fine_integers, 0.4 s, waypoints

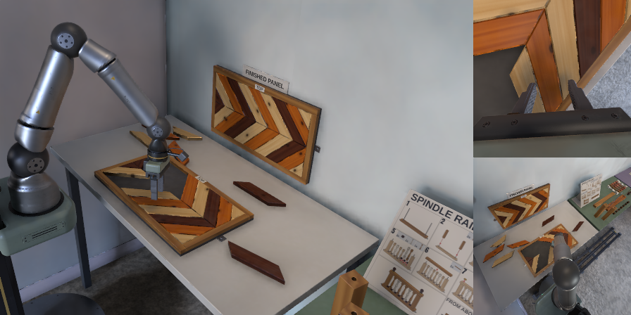R 357 -218 58, -11 -8 -99, -78 -61 13, 53. Base. Camera -310 -1264 888, 61 62 -49, 74 -67 6
35715,-21804,5784,27146,-13198,-880,5324,0,0,0

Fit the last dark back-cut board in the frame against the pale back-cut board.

38204,-36758,5873,26387,-15768,-557,5324,-2,12,1
